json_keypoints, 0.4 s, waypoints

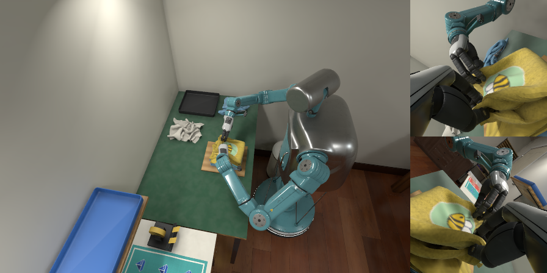R 483 -63 113, 18 32 -93, 12 93 34, 0, tips 15 43 123, 21 56 125, 5 56 125. L 484 50 114, 18 -32 -93, -12 93 -34, 0, tips 16 -42 122, 20 -58 125, 3 -56 125. Base. Camera 392 767 1195, 15 -60 -78, -98 -18 -5
{"right": {"points": [461.8, -101.3, 225.0, 482.2, -72.7, 109.8, 484.6, -54.1, 116.6], "thumb": [15.1, 42.6, 122.6], "index": [21.4, 56.4, 125.3], "middle": [4.8, 55.9, 125.0]}, "left": {"points": [462.2, 88.2, 225.9, 482.3, 59.7, 110.6, 484.7, 41.0, 117.4], "thumb": [15.9, -42.1, 122.4], "index": [19.6, -58.2, 125.5], "middle": [3.4, -55.9, 125.0]}, "base": [0.0, 0.0, 0.000]}

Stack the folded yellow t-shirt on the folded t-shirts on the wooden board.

{"right": {"points": [480.0, -99.3, 209.3, 494.0, -73.2, 92.5, 496.9, -54.5, 98.8], "thumb": [20.2, 72.4, 106.5], "index": [19.5, 34.0, 114.3], "middle": [4.3, 44.5, 119.1]}, "left": {"points": [479.2, 85.8, 209.0, 493.6, 60.0, 92.3, 496.4, 41.2, 98.5], "thumb": [20.0, -70.9, 107.3], "index": [19.8, -33.2, 113.5], "middle": [4.6, -43.9, 118.9]}, "base": [0.0, 0.1, 0.000]}
